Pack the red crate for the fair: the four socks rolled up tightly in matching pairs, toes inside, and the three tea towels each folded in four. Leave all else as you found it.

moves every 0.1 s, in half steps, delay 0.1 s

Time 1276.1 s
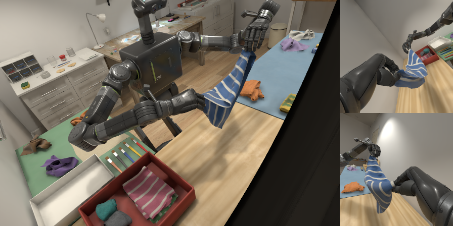C540 R502618399555567549578438497000t515542626i526549625m504550627r488547622l473549609e385631382 L565602458468584456548554569000t517455622i521441626m504443625r488448622l473446609e574630541

R502450501474498493500 L499546502504486498500e487518541
R503444502478510494500 L495554497504486498500
R506436506481520493500 L487562490504486498500
R508428510484524492500 L483570485504484498500
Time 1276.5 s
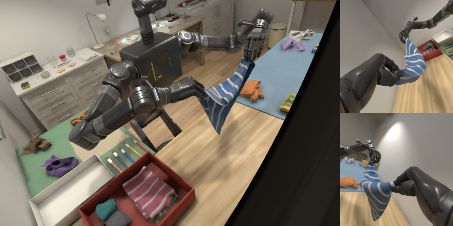C540 R503607398559573535576435508000t515542626i526549625m504550627r488547622l473549609e389626379 L565614457474585455542552574000t517455622i521441626m504443625r488448622l473446609e572633550

R513422513485524493500e514446488 L478576482504484498500
R517418515485524493500 L474582477504484498500
R519420516485526493500 L470580473503484499500
R519424519485526493500 L467576469503484499500
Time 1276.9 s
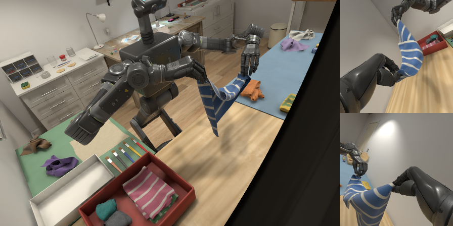C540 R507591400567573515574432502000t515542626i526549625m504549627r488547622l473549609e392616376 L561631453481587455533549580000t517455622i521441626m504443625r488448622l473446609e568639557

R519428519486522492500 L465568469503484499500
R516436519490516494500 L465558469503486499500
R518442520494510494500 L461552467501486498500
R520446521 L457550463501486498500
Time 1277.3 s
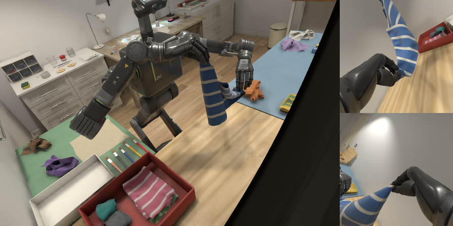C540 R511576403571571499571429498000t515542626i526549625m504549626r488547622l473549609e402607374 L554645446486588455524547585000t517455622i521441626m504443625r488448622l473446609e565644558

R522450522499502495500 L452546459501486498500
R523452523 L449540457500488500500
R525458524500500496500 L447534456498488499500i499513495
R523464523500500496500 L449528457498488499500
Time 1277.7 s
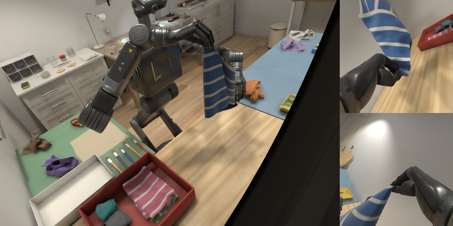C540 R517566408573569498569427497000t515542626i526549625m504549626r488547622l473549609e413600374 L544655437491588454516547587000t517455622i521441626m504443625r488448622l473446609e563651552

R516474519 L457520467500490500500
R511480516499500497500 L468514476500494500500
R505488510 L480508486
R502494504
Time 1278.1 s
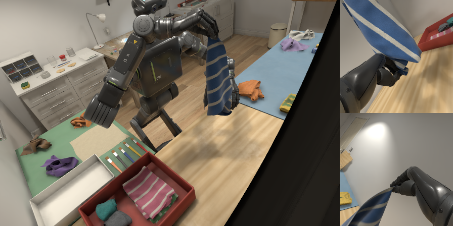C540 R520561412574567498567426497000t515542626i526549625m504549626r488547622l473549609e420596374 L536659430493588453511547587000t516455622i520441626m504443625r488448622l473446609e559660543

hold
hold
L499498502
L499498502500498500500
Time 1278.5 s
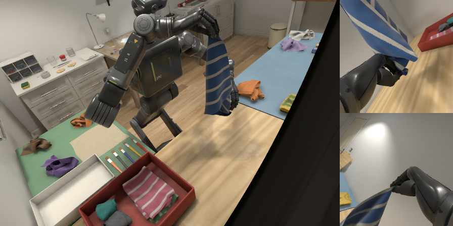C540 R521561412574567498567426497000t515542626i526549625m504549626r488547622l473549609e420596374 L536659430494588453511547587000t516455622i520441626m504443625r488448622l473446609e558661542

hold
R495496501
hold
hold
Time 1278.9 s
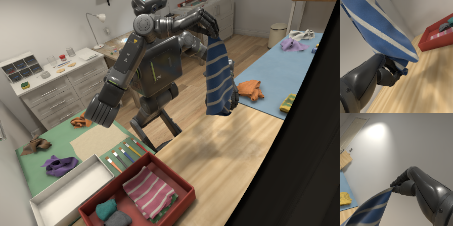C540 R520561412574567498567426497000t515542626i526549625m504549626r488547622l473549609e420596374 L536659430494588453510547587000t516455622i520441626m504443625r488448622l473446609e558661542

hold
hold
hold
Li500513495
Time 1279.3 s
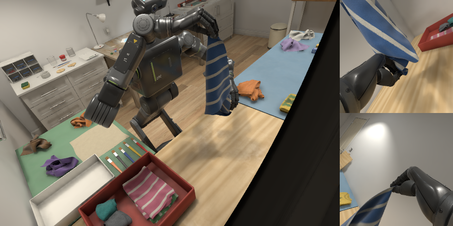C540 R520561412574567498567426497000t515542626i526549625m504549626r488547622l473549609e420596374 L536659430494588453511547587000t516455622i520441626m504443625r488448622l473446609e558661542

Lt500492497i500509497m500503499r500498500l499498500
Lt499504501i500503499m500499500r500493500l500494500
Lt498512502i500498499m500496500r500492500
Lt498513502i500497499m500495500r500492500l500494500
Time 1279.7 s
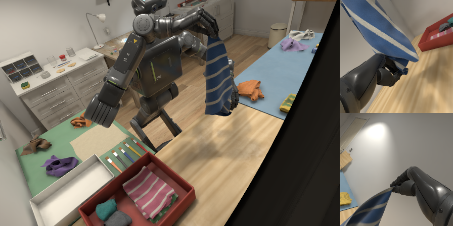C540 R520561412574567498567426497000t515542626i526549625m504549626r488547622l473549609e420596374 L536659430494588453511547587000t516457622i521442626m504443625r488444622l473443609e558661542

Lt499512502i500496500l500495500
Lt500506501i500497501r500497500l500495500
L499498502t500504500i500497500m500497500r500496500l500495500
L500498504t500502500i500497500m500497500l500496500
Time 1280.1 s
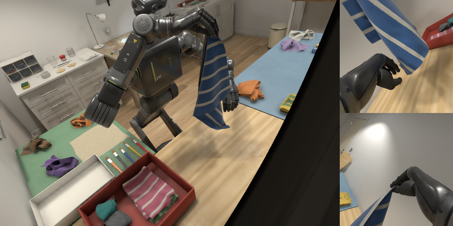C540 R520561412574567498567426497000t515542626i526549625m504549626r488547622l473549609e420596374 L536659430494588453511547588016t515469624i521438625m504438625r488438622l473436609e558661542

L499496509t500504500i500495500m500495500r500495500l500495500
L501492514500502500500t500502500i500497500m500497500r500497500l500497500
L504492521498506503500t500506500i500495500m500494500r500494500l500494500
L507492527496508507500t500502500i500498500m500498500r500498500l499498500
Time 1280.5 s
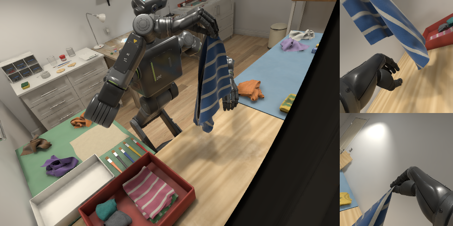C540 R520561412574567498567426497000t515542626i526549625m504549626r488547622l473549609e420596374 L536658432493588453511547587024t515473624i521433625m504433625r488433622l473431609e559660544

L511490539493514512500t500507500i500494500m500494500r500494500l499494500
L514486546490518517500t500503500i500497500m500498500r500498500l500498500
L515488544489518522500t500507500i500493500m500493500r500493500l500493500
L513492536490514524500t500502500i500498500m500498500r500498500l500498500
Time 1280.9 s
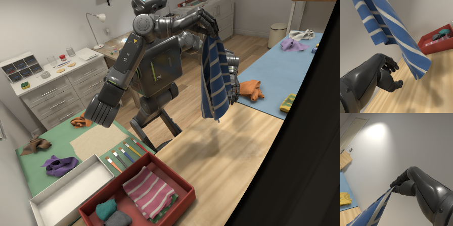C540 R520561412574567498567426497000t515542626i526549625m504549626r488547622l473549609e420596374 L538656440479584449515554583035t515478624i521428625m504428625r488428622l472426609e560653556

L508496526493502526500t500505500i500495500m500495500r500495500l500495500
L502500520496492530500
L499500518498486531500
L499500518498486531500
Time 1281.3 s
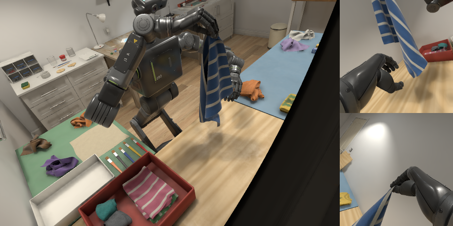C540 R520561412574567498567426497000t515542626i526549625m504549626r488547622l473549609e420596374 L539656445463575445504560580044t514483624i521423625m504423625r488423622l473421610e558650565

L499500518500486531500
L498502515500486531500
L499502513499486529500
R498500499 L499502513498486531500
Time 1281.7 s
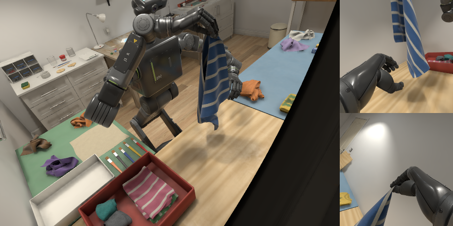C540 R520561412574567498567426497000t515542626i526549625m504549626r488547622l473549609e420596374 L539656449453565440481559579046t514483624i521423625m504423625r488422622l473420609e554650572

L499502513498486531500
L499502513499486529500
L497502512499486529500
L498502511499486529500
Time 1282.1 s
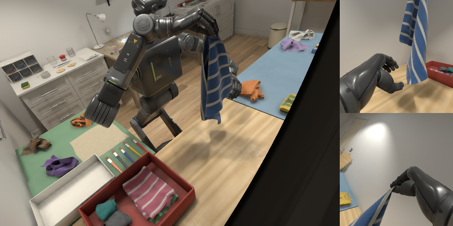C540 R520561412574567498567426498000t515542626i526549625m504549626r488547622l473549609e420596374 L538656451447553434460553575046t514483624i521423625m504423625r488422622l473420609e550650577

R498498499 L498502511499486532500
L498502511499486532500
L498502508499486529500
L498500508499486529500
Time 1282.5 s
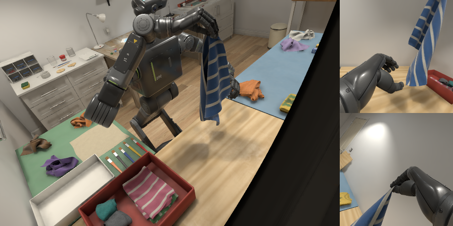C540 R520561412574567498567426497000t515542626i526549625m504549626r488547622l473549609e420596374 L538656454443539428442543569046t514483624i521423625m504423625r488422622l473420609e546650582

L498502508498486531500
L497502505498486531500
L497502505498486531500
L497502505499486529500
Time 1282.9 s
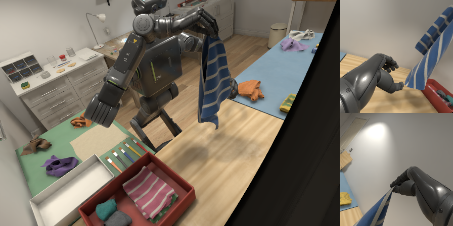C540 R520561412574567498567426498000t515542626i526549625m504549626r488547622l473549609e420596374 L538656455444525421427529562046t514483624i521423625m504423625r488422622l473420609e544649585

L498502503500486531500
L498502503500488531500
L499502502498488527500e493504503
L497502501499488525500
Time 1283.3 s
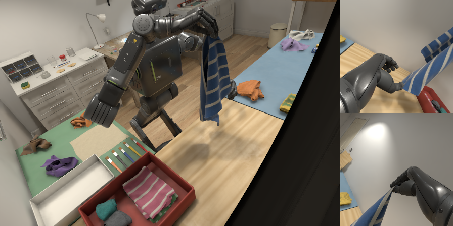C540 R520561412574567498567426497000t515542626i526549625m504549626r488547622l473549609e420596374 L538656456448512416416511554046t514483624i521423625m504423625r488422622l473420609e545646586

L496500500500490519500
L497498501499494513500
L500500500
hold
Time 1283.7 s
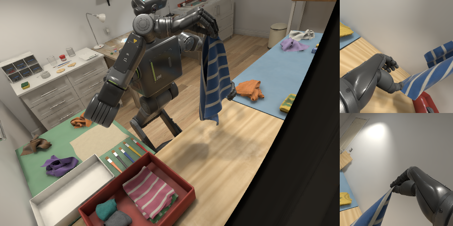C540 R520561412574567498567426498000t515542626i526549625m504549626r488547622l473549609e420596374 L537656456452505413412500548046t514483624i521423625m504423625r488422622l473420609e544647586

L501498498500500500500
L498498499
hold
hold
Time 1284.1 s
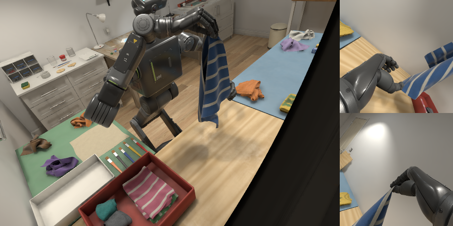C540 R520561412574567498567426498000t515542626i526549625m504549626r488547622l473549609e420596374 L537656456452505413412500548046t514483624i521423625m504423625r488422622l473420609e544647586

hold
L499498497
L500498496
hold
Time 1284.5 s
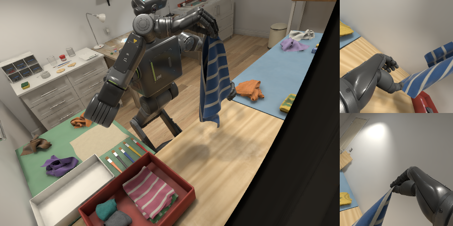C540 R520561412574567498567426498000t515542626i526549625m504549626r488547622l473549609e420596374 L537656456452505413412500548046t514483624i521423625m504423625r488422622l473420609e544647586

hold
hold
hold
hold
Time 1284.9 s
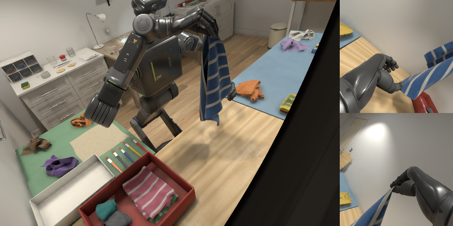C540 R520561412574567498567426498000t515542626i526549625m504549626r488547622l473549609e420596374 L538656455452505413412500548046t514483624i521423625m504423625r488422622l473420609e544647585

hold
hold
hold
hold
